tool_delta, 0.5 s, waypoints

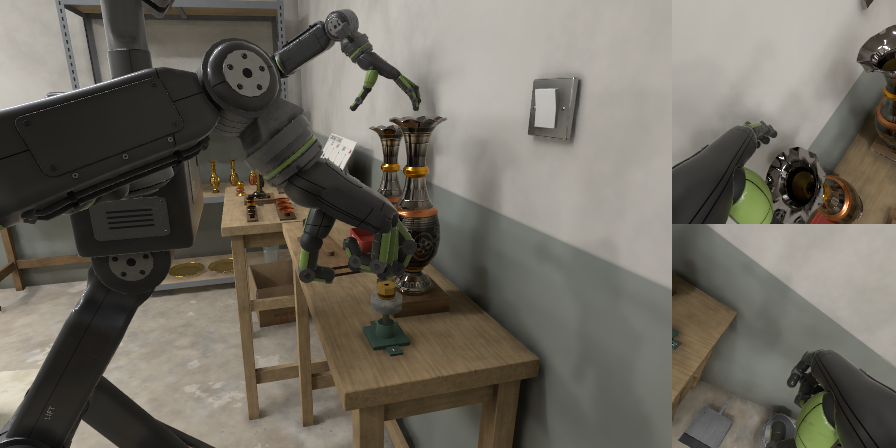R 17 189 396, 0 100 0, 100 0 7, 26, tips 17 18 106, 16 76 108, 6 44 74, -10 40 66, -21 39 59. L 117 39 1053, 0 100 0, -99 0 17, 96, tips 15 28 113, 21 -122 114, 4 -122 115, -12 -123 111, -28 -118 92. Base. Camera 429, -1 30 96, 100 2 0

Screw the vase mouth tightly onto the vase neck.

R501499500500500500499t500500500i500500500m500500499r500500500l500500500 L542613491498500510500t500501500i500500500m500500500r500500500l500498499 B500500500
